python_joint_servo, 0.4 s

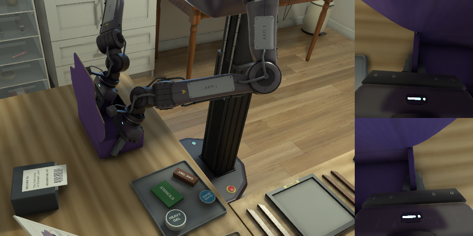R joints 55 14 -93 74 -40 -51 126, 532 3 824, 49 0 -87, 1 -100 1, 9. L joints 11 37 -35 90 -25 -49 67, 536 228 825, 50 0 -87, 0 -100 0, 9. Torso joints 844. Base. Camera 788 1008 1623, -41 -66 -63, -88 48 7
right.servo_j([0.952, 0.248, -1.628, 1.289, -0.702, -0.891, 2.204])
right.gripper.move(0.009)
left.servo_j([0.191, 0.653, -0.613, 1.579, -0.435, -0.856, 1.169])
left.gripper.move(0.009)
torso.move(0.844)
base.move(0.000, 0.000, 0.000)

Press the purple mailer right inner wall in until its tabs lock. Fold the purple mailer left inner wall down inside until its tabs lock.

right.servo_j([0.958, 0.258, -1.638, 1.264, -0.674, -0.868, 2.177])
right.gripper.move(0.046)
left.servo_j([0.224, 0.613, -0.639, 1.538, -0.415, -0.867, 1.148])
left.gripper.move(0.046)
